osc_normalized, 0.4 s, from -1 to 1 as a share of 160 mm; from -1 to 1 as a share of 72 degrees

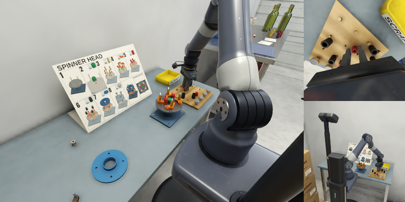R 387 -318 837, 0 0 -100, 83 -56 0, 24. Base. Camera 43 424 1314, 51 -62 -60, -76 -65 3

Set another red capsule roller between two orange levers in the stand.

[0.002, -0.001, -0.005, 0.000, 0.000, 0.000, 1.00, 0.000, 0.000, 0.000]
